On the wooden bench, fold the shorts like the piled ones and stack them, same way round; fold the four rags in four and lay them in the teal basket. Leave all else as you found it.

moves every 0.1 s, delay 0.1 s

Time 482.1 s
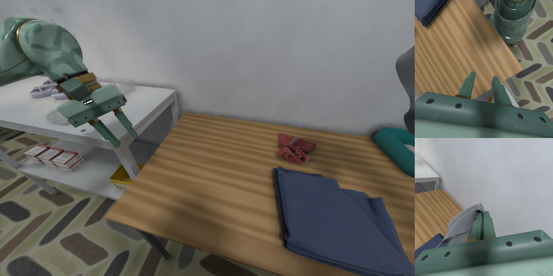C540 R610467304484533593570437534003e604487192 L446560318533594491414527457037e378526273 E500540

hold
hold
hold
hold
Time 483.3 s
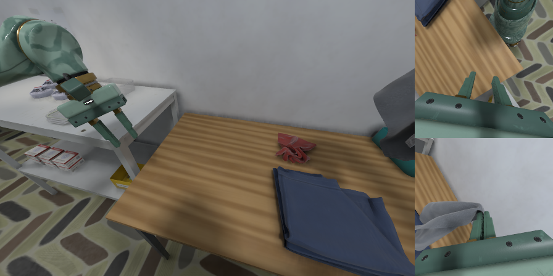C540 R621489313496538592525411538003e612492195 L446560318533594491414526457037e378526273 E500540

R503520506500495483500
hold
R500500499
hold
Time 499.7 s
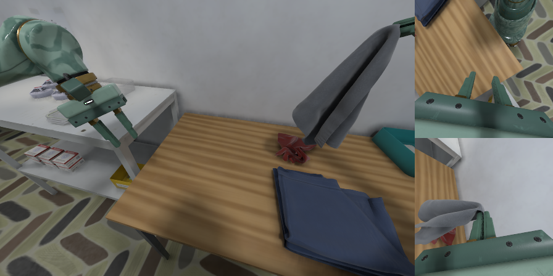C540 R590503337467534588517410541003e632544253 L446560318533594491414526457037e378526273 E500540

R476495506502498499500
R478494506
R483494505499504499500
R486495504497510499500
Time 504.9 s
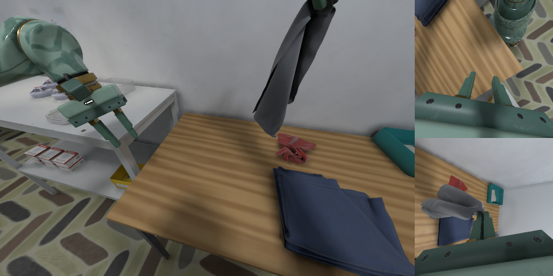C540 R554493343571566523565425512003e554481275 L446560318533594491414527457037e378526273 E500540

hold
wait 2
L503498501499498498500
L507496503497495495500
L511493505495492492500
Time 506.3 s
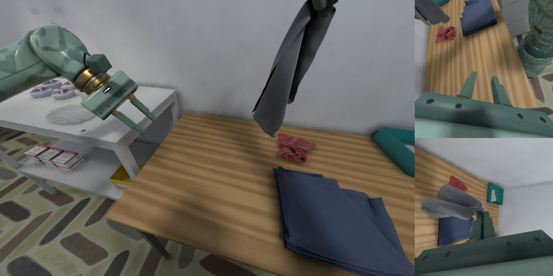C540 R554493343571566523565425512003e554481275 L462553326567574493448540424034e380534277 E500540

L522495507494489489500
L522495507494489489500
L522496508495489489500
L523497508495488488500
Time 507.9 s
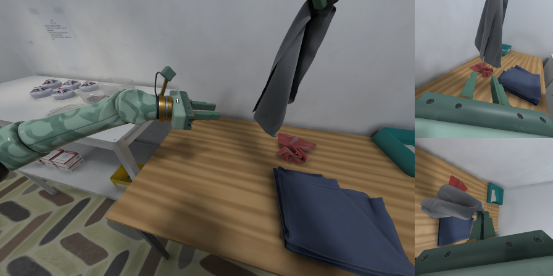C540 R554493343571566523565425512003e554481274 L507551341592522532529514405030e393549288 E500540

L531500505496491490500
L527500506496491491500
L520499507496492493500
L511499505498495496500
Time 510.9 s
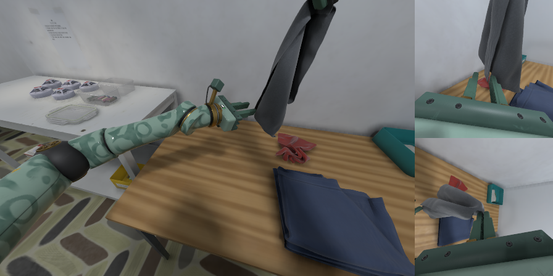C540 R554493343571566523565425512003e554481274 L535555354589511545542522412025e421558299 E500540

L508500505
L508499505
L508499504
L506499504
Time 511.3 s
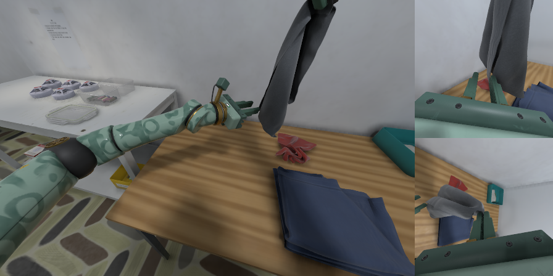C540 R554493343571566523565425512003e554481274 L538555357589511545542522412025e425557300 E500540

L505499503
hold
hold
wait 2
R500501499500500502500 L495499496
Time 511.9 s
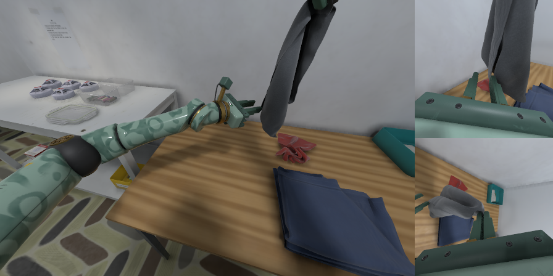C540 R554493343571566523565425512003e554481274 L540555358589511545542522412025e427556301 E500540

R499502498501500504500 L490498493500500500503
R499503496502500507500 L484497491
R499505495502501509500 L481497489
R499505495502501509500e512496496 L480498488
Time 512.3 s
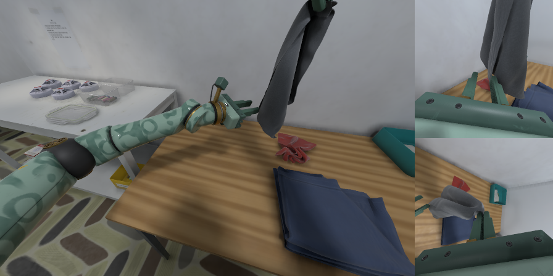C540 R554494343567570524570429511003e557481274 L536554356589511545542522412028e423557300 E500540

R499506496502500509500e513496496 L481497490
R499505496502500510500 L482497492
R499506496502500511500 L484498493499501500500
R499506495502501511500 L485499494498502499500e483489496
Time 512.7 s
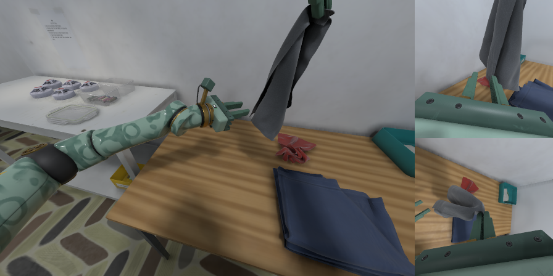C540 R554497341557578526579439509003e563480273 L528554352588511545542522412028e414559297 E500540

R499505495502501511500 L486499495498502499500
R498505495502501511500 L486498495498502499500
R498506495502501512500 L486499496498502499503
R498506495502501512500 L487499496498502499500
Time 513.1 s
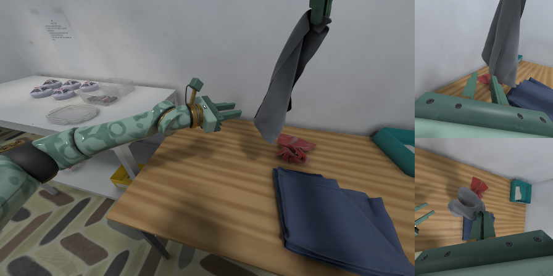C540 R553499339544585527588453506003e572481273 L521553350590511543540519411028e407555295 E500540

R498506494501501512500 L488499496498502500500
R498505494501501511500 L488499496498503500500
R498505495502501511500 L488499496498503499500
R498505496502501512500 L490499496498502499500
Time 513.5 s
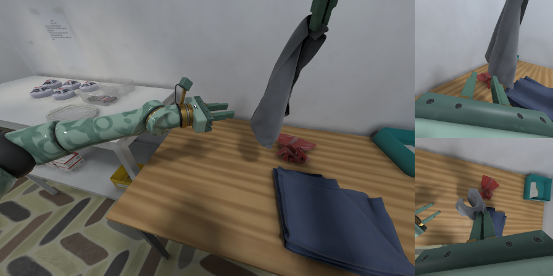C540 R552502337529591529595468504003e580484273 L515553348591511539537516409031e401547294 E500540

R498504496502501512500 L490499497497502500500
R498504496502501511500 L489499498497502500500
R498503497502501511500 L489498498498502499500
R497502498502501511500 L492500497498502499500
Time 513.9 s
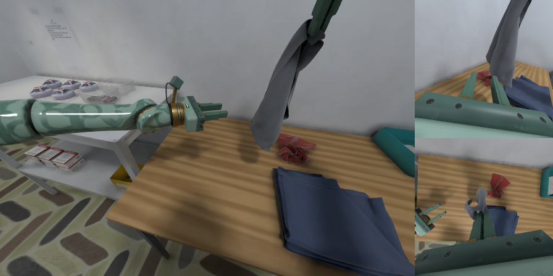C540 R551504336514594532599485501003e589489275 L510553347592511536535512407031e399531292 E500540

R497501499502501511500e514516506 L492499498498502500500
R498500499501501512500 L493499498498502500500
R499499499499501512500 L493499498498502500500
R498498500498501511500 L493500498
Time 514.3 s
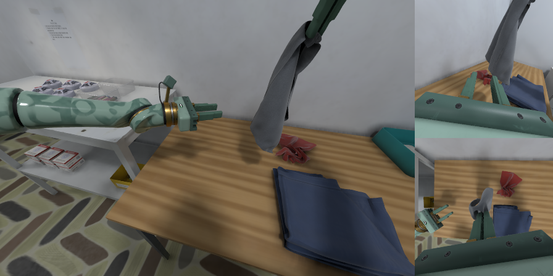C540 R551505335496594533600504499003e596496277 L506553347594511533532508406031e398523290 E500540

R497497500498501511500 L493499498499501499503
R497496501499501512500 L494499498498501499500
R497495501499501511500 L495499498498501500500
R497494501499501511500 L495499498499502500500
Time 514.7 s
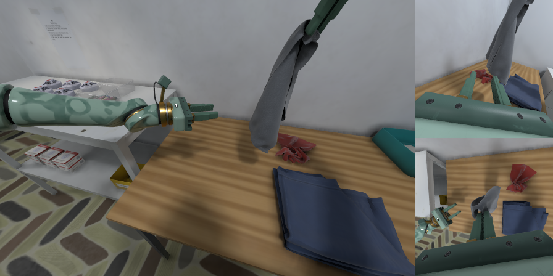C540 R550504336483593531598519498003e598499278 L504553346594511532531506405034e397522289 E500540

R496492501499501511500 L494499498499502499500
R496492502499501512500 L495499499498501499500
R496491502499501512500 L495499499498501500500
R496490502499501511500 L496499499499502500500
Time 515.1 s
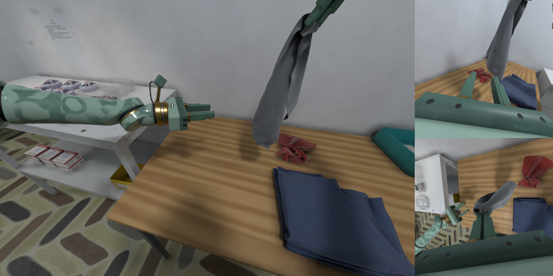C540 R548501337468590530594535496003e599502280 L501552346595511529529504404034e397520288 E500540

R495490503498501511500 L496499499499502499500
R494489503498501511500 L497499499
R496489504499501511500 L497499499499501500500
R497490503499501509500 L498499499499501500500
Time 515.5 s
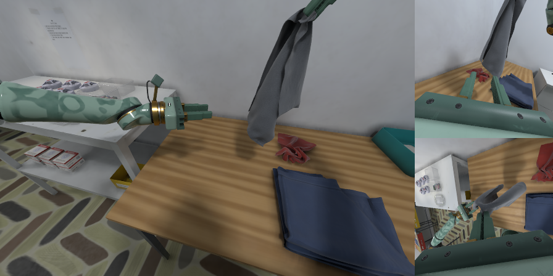C540 R546497338453584528586550493003e598504281 L500552346596510527527502404034e397518287 E500540

R498493502500501507500 L499499499499501499500
R498496501
R499498499500500501500
hold
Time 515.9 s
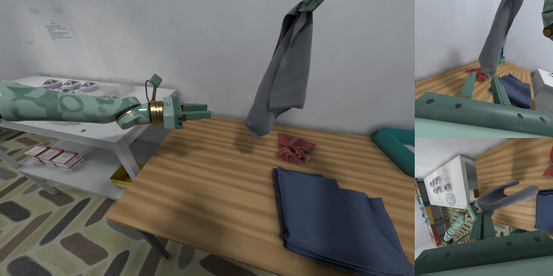C540 R545494340445579528580559492003e598506282 L499552346596510526526500403034e397518287 E500540

R500499499
hold
hold
hold
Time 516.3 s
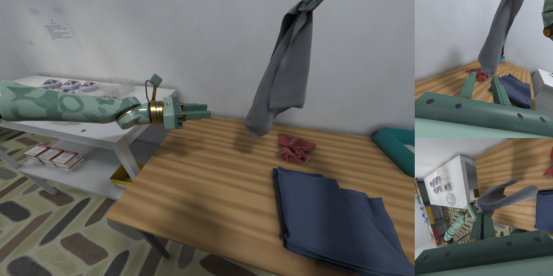C540 R545494340445579528581559492003e597505282 L499552346596510526526500403034e397518287 E500540

hold
hold
hold
hold
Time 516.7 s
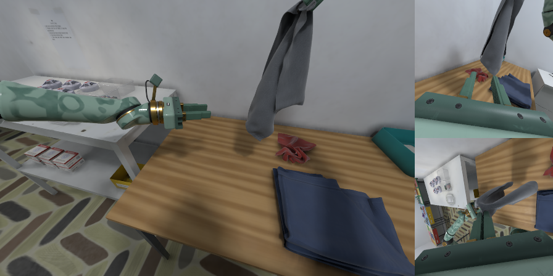C540 R545494340445579528581559492003e597505283 L499552346596510526526500403034e397518287 E500540

hold
hold
hold
hold
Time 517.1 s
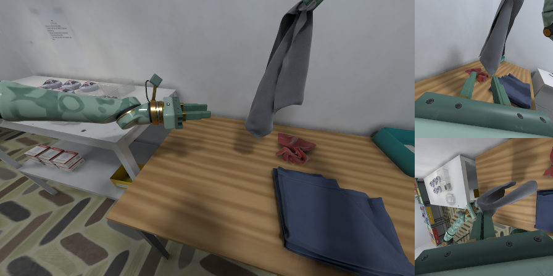C540 R545494339445579528581559492003e597505283 L499552346596510526526500403034e397518287 E500540

hold
hold
hold
hold
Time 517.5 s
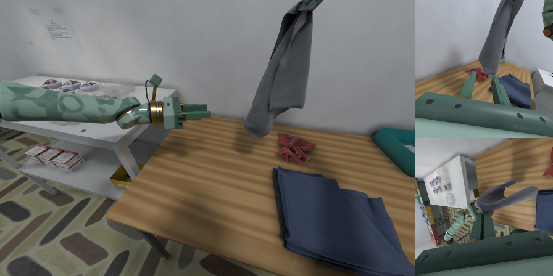C540 R545494340445579528581559492003e597505283 L499552346596510526526500403034e397518287 E500540

hold
hold
hold
hold
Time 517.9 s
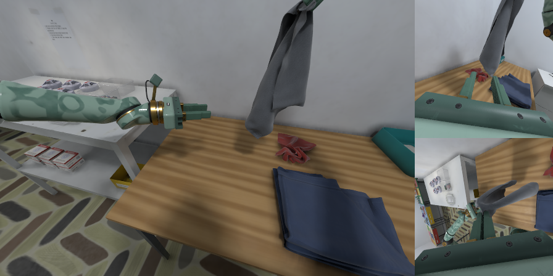C540 R545494340445579528581559492003e597505283 L499552346596510526526500403034e397518287 E500540

hold
hold
R500499499502498499500
R500499499504496498500
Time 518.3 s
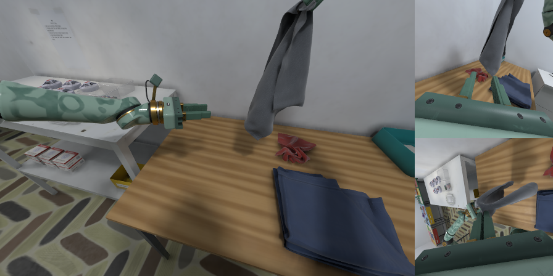C540 R545494340445579528581559492003e597505283 L499552346596510526526500403034e397518287 E500540

R500499499505493497500
R500499499507491497500
R499499499508491496500
R499499499508491496500
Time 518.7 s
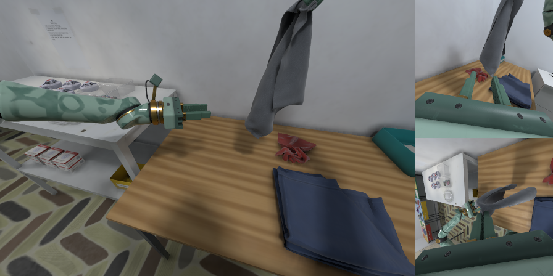C540 R545493339446579529583556504003e598505282 L499552346596510526526500403034e397518287 E500540

R500498498508491496500
R500498499508490496500
R500498499508490496500
R499499499507491496500
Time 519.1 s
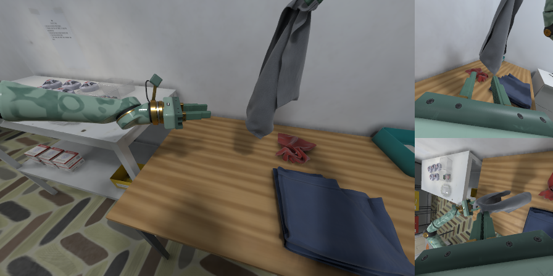C540 R545493339447579531584549523003e598505282 L499552346596510526526500403034e397518287 E500540

R499499498508491496500
R499499498508490496500
R500498499508490496500
R500498499508491496500
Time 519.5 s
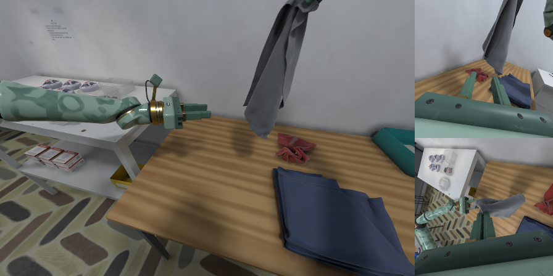C540 R545493339447578532583540540003e599505281 L499552346596510526526500403034e397518287 E500540

R499499499508491496500
R499499499508490496500
R500499499507490496500
R500498498507490496500
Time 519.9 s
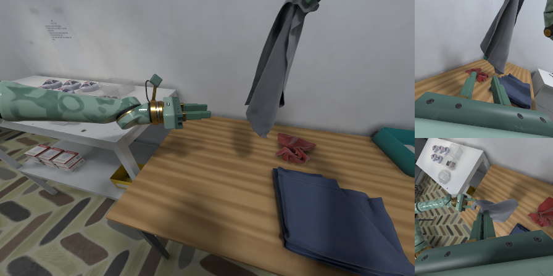C540 R544493339447577534578529556003e600505281 L499552346596510526526500403034e397518287 E500540

R500498499508491496500
R500499499508491495500
R500499499508491495500
R499498499508491495500
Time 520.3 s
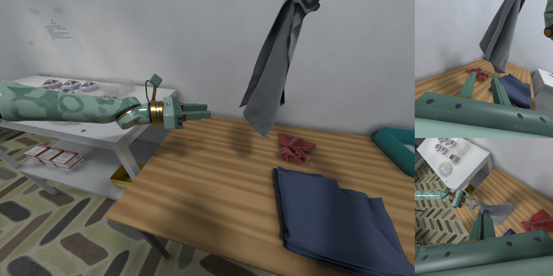C540 R545492339447577536571517569003e601505280 L499552346596510526526500403034e397518287 E500540

R499498498508491495500
R499499498507491495500
R499499499507490495500
R499498499508490495500
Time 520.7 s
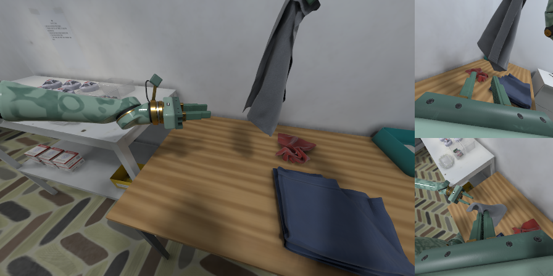C540 R544492339448577537560502580003e601505279 L499552346596510526526500403034e397518287 E500540

R499498499508491495500
R500499498508491495500
R500499498508491495500
R500499499507491495500
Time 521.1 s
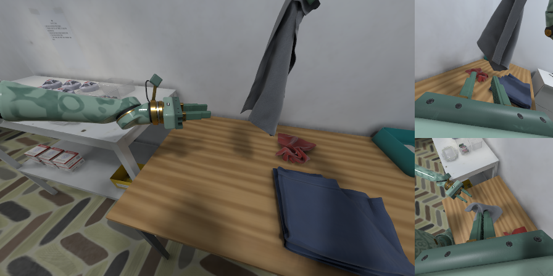C540 R544492338448576539549489587003e602505279 L499552346596510526526500403034e397518287 E500540

R499499499507491495500
R499499499508491495500
R500499499508491495500
R500499499507491495500
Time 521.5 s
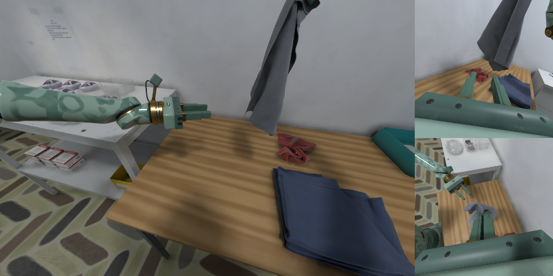C540 R544491338448575541535475590003e602505278 L499552346596510526526500403034e397518287 E500540

R499499499506492496500
R499498499504495497500
R500499499502497498500
hold
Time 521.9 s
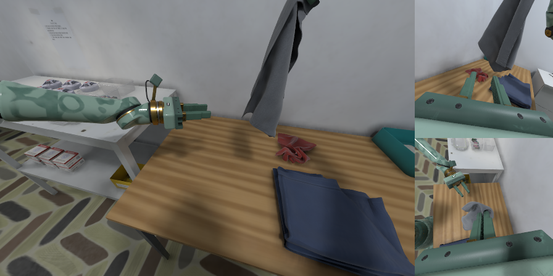C540 R544491338448575542523465591003e603504278 L499552346596510526526500403034e397518287 E500540

hold
R500499499
hold
hold
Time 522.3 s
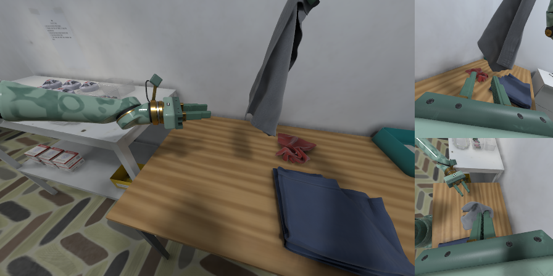C540 R544491338448575541522465591003e603504278 L499552346596510526526500403034e397518287 E500540

hold
hold
hold
hold
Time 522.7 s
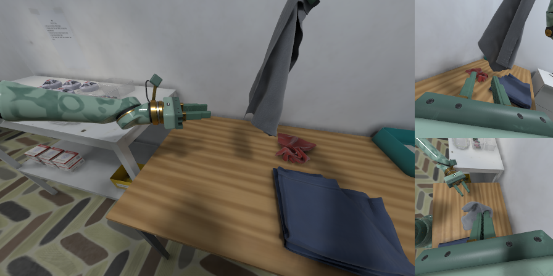C540 R544491338448575541522465591003e603504278 L499552346596510526526500403034e397518287 E500540

hold
hold
hold
hold
hold
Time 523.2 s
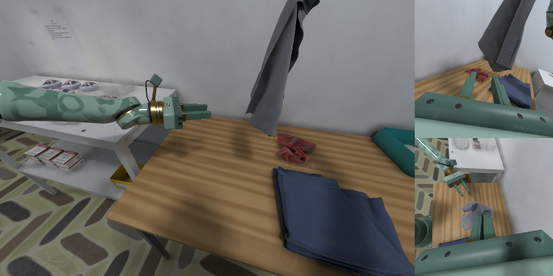C540 R544491338448575541522465591003e602504278 L499552346596510526526500403034e397518287 E500540

hold
hold
hold
hold
hold
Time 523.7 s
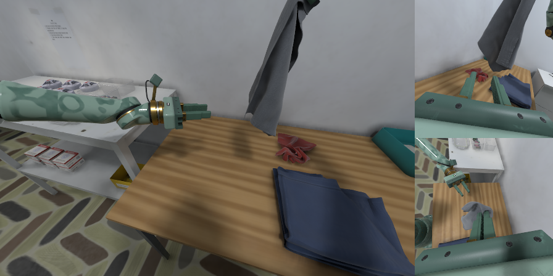C540 R544491338448575541522465591003e602504278 L499552346596510526526500403034e397518287 E500540

hold
R501499500501502500500
R502499500501505500500 L500499500
R502500501500507500500 L501498500
R502500502500509500500 L501498500500500500497
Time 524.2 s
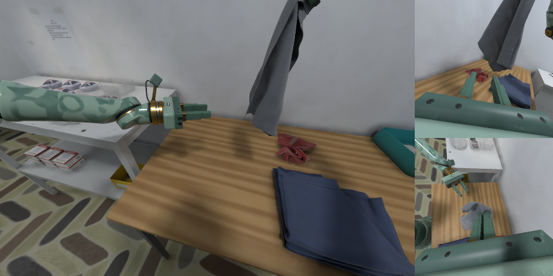C540 R544491338450575544526465590003e603504278 L499552346596510526526500403034e397518287 E500540

R503500502500510500500 L501498501
R503499502501510500500 L501498501
R503499502501510500500 L501498501
R503500502500511500500 L501498502
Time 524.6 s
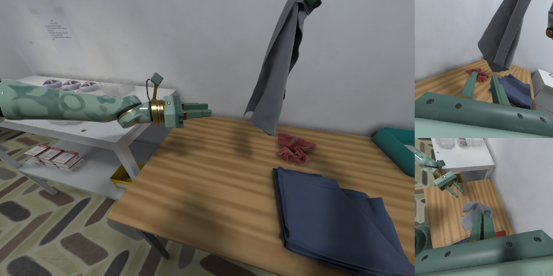C540 R545491340457575550539465585003e603504277 L500551346596510526526500403031e398517287 E500540

R503500502500511500500 L501497502
R503500502500510500500 L502497502
R503500502501510500500e498500502 L502498502
R503500502501510500500 L503498502
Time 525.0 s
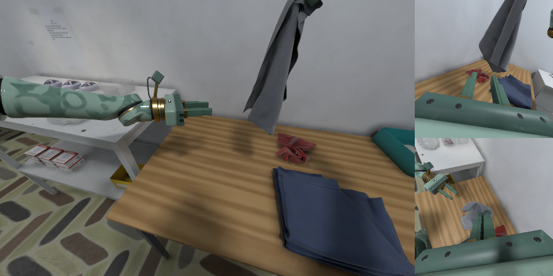C540 R547492341465575557552465578003e603503276 L500551347596510526526500403031e399517288 E500540

R503500503500510500500 L504498502
R504500502500510500500 L506497501500500500497
R504499502500511500500 L509497501500500500497
R504500502500511500500 L511498502
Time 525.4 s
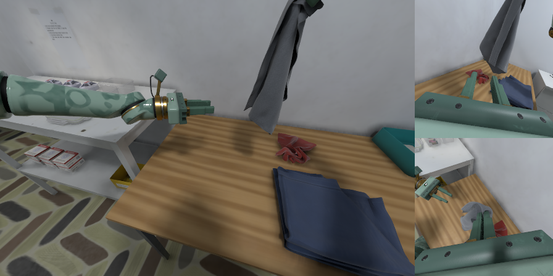C540 R548492342474575561563465569003e603502277 L502550348596510526526500403028e400516289 E500540

R503500502500510500500 L512498502
R503500503501510499500 L513497502
R503499503501511499500 L516497501
R503499502500510500500 L516497501
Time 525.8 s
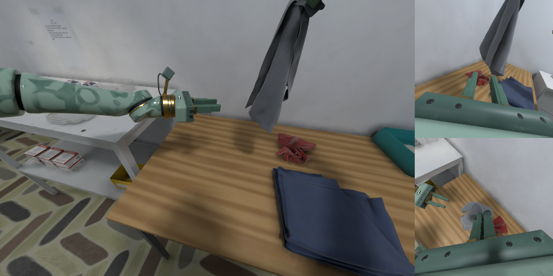C540 R549492344485575565573464558003e601500276 L507549349596510526526500403028e404517291 E500540

R503500501500508500500 L513497501
R503500501500506500500 L509498501
R501499500500503500500 L505499500
hold
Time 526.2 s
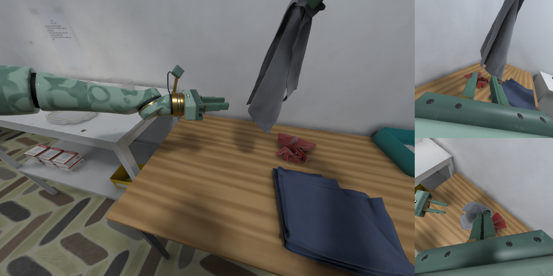C540 R551492345493575566580464548003e599498276 L513548350596510526526500403028e409517293 E500540

hold
hold
R500500499
hold
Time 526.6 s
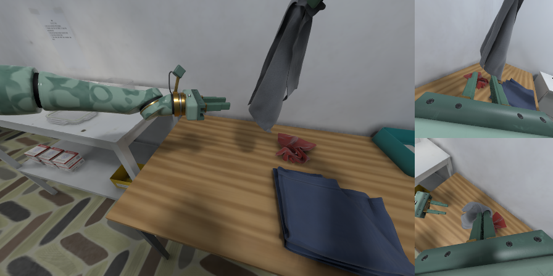C540 R551492345494575566580464548003e599498276 L514548350596510526526500403028e409517293 E500540

hold
hold
hold
hold
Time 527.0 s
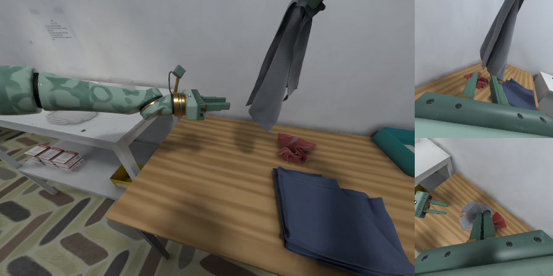C540 R551492345493575566580464548003e599498276 L514548350596510526526500403028e409517293 E500540

hold
hold
hold
hold
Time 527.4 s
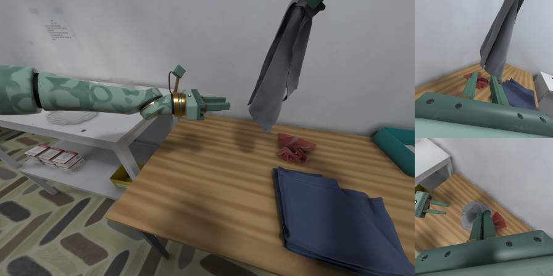C540 R551492345493575566580464548003e599498276 L514548350596510526526500403028e409517293 E500540

hold
hold
hold
hold
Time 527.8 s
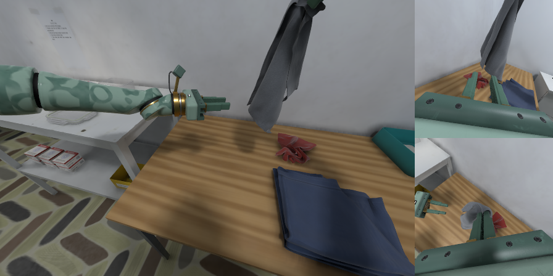C540 R551492345493575566580464548003e599498276 L514548350596510526526500403028e409517293 E500540

hold
hold
hold
hold
hold
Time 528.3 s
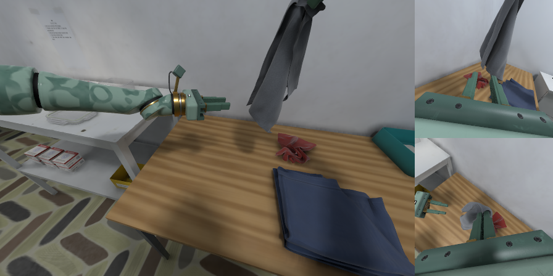C540 R551492345493575566580464548003e599498276 L514548350596510526526500403028e409517293 E500540

hold
hold
hold
hold
